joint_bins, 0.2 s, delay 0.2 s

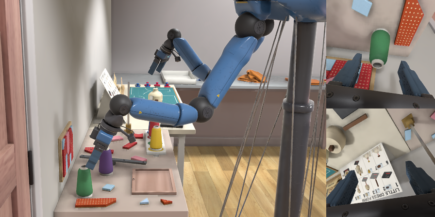R joints 10 32 106 3 -110 -4, 642 -300 324, 48 -3 -88, 7 100 0, 94. L joints 45 27 77 11 -81 -26, 535 614 132, 41 14 -90, -33 95 0, 72. Torso joints 732. Base. Camera -121 1815 646, 31 -92 -23, -95 -32 2

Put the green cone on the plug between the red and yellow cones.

128 128 129 128 128 128 255 126 136 97 129 151 126 195 128 128 128 128
